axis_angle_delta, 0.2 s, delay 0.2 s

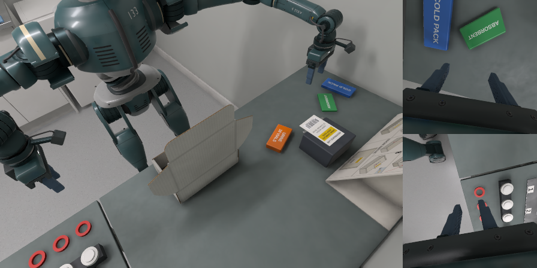R 346 -354 210, 0 0 -100, 100 -1 0, 33. L 458 578 92, 4 0 -100, 12 -99 0, 78. Base. Camera 832 -184 701, -56 31 -77, 60 79 -11

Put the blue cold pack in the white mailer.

right position: 0.0 0.0 0.0; rotation: -0.11 -0.16 -0.98 0.1
left position: 0.4 2.6 -0.5; rotation: -0.07 0.94 0.33 1.5
base: 0.0 0.0 0.0
